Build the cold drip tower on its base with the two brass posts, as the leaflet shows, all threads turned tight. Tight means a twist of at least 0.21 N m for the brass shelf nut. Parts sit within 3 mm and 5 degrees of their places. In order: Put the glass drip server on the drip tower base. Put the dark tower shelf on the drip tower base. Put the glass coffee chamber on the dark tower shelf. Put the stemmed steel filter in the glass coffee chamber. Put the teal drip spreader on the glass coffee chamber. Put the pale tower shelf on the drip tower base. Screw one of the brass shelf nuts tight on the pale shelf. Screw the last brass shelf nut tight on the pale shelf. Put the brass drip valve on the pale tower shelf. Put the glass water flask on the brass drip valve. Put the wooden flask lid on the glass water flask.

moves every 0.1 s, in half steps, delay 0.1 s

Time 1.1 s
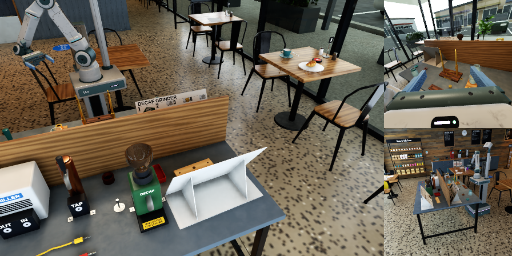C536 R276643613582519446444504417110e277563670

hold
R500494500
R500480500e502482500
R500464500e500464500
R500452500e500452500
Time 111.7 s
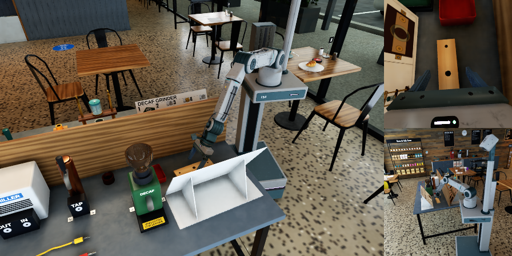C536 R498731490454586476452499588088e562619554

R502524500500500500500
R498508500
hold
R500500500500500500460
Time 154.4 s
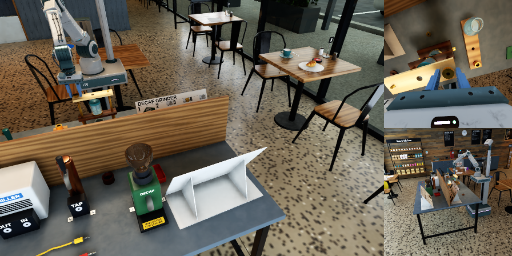C536 R341662550499600500403499474038e312561620

hold
R500500502500500500462
hold
hold
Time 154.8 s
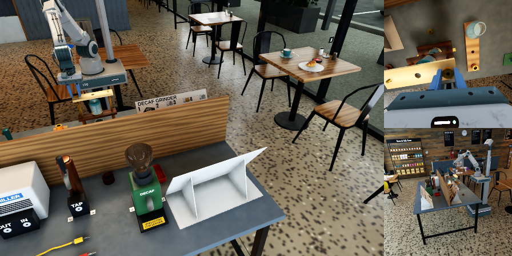C536 R341662550499600500405499470028e311561620

hold
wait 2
R500500500500544500500
R500500500500588500500
R500500500500610500500
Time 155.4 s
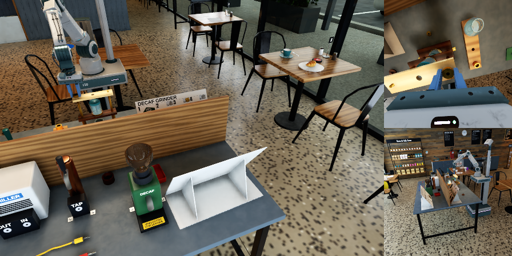C536 R341663550499600500401499489028e312561620

R500500500500612500500
R500500500500612500500
R500500500500612500500
R500500502500612500500
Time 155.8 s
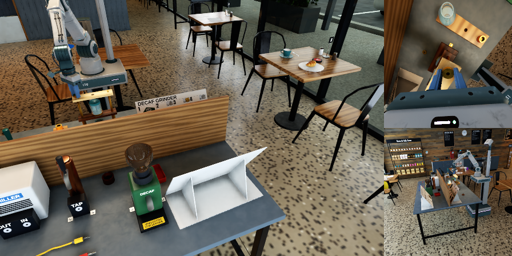C536 R341663550499600501422499563028e318560622

R500500502500612500500
R500500502500612500500
R500500502500610500500
R500500502500610500500
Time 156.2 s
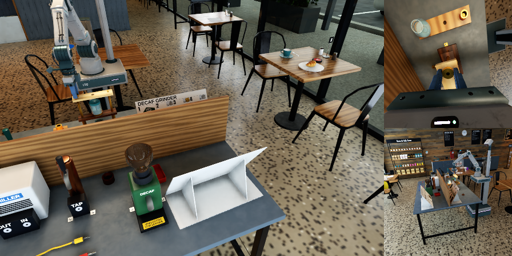C536 R341663550499600501490499600028e323559623

R500500502500612500500
R500500502500612500500
R500500502500612500500
R500500502500612500500
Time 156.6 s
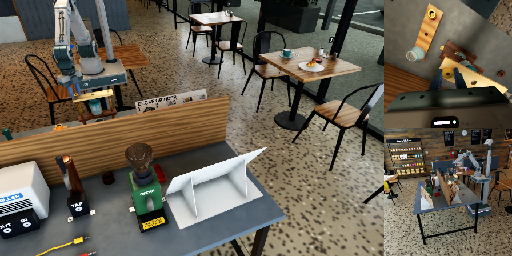C536 R341663550500600500564500577028e328559624

R500500504500612500500
R500500504500610500500
R500500504500610500500
R500500504500612500500
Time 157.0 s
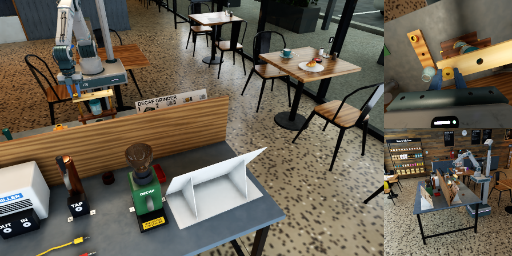C536 R341663550500600500600500509028e333559625

R500500504500612500500
R500498504500612500500
R502498504500612500500
R502498504500612500500
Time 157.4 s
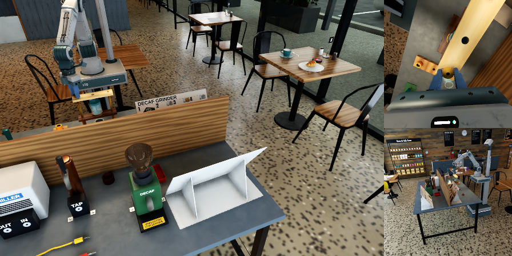C536 R341663550499600500576501435028e338559626

R502498504500610500500
R502498504500610498500
R502498504500610498500
R502498502500612500500
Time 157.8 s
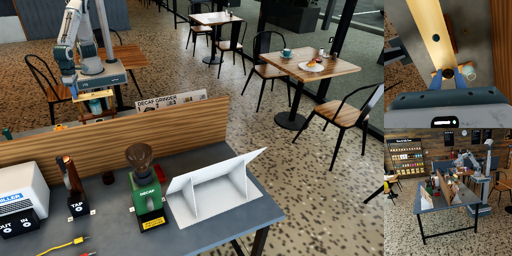C536 R341663550499600500508500400028e344561627

R502498502500612500500
R502498502500612500500
R502498502500610500500
R502498502500610500500
